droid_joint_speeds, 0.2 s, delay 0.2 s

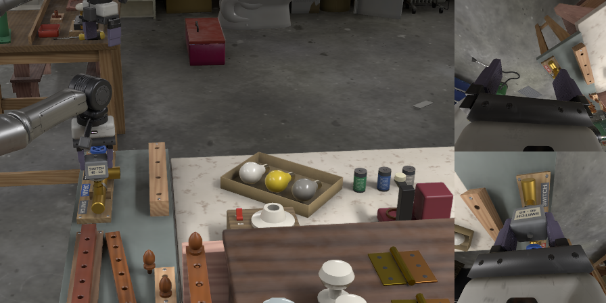R joints 74 67 -75 118 -95 93 136, 444 -337 136, 0 0 -100, -100 -8 0, 52. L joints 100 41 -82 115 104 -99 118, 445 150 282, 0 -3 -100, 67 -74 2, 94. Torso joints 275. Base. Camera 588 -1935 927, 9 90 -44, 100 -10 0

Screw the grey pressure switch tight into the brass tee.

[0.01, -0.02, -0.01, -0.01, -0.01, 0.04, 0.04, 0.20, 0.00, 0.00, 0.00, 0.00, 0.00, 0.00, 0.00, 0.00, 0.000, 0.000, 0.000, 0.00]
